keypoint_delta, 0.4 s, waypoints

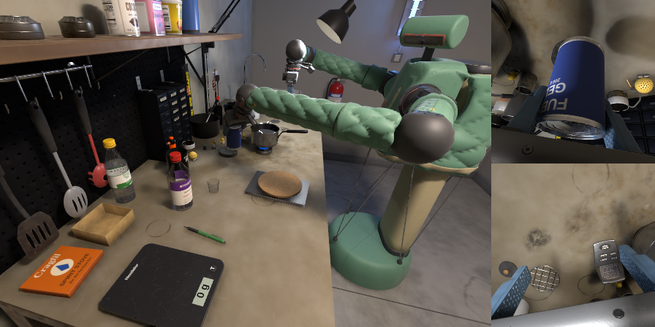R 226 287 1162, 0 100 0, -25 0 -97, 110. L -46 373 910, -29 82 50, -86 0 -50, 61. Camera 506, 1 50 86, 100 -2 0

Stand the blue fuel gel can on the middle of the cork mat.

R500500500 L597500385506500503495500496
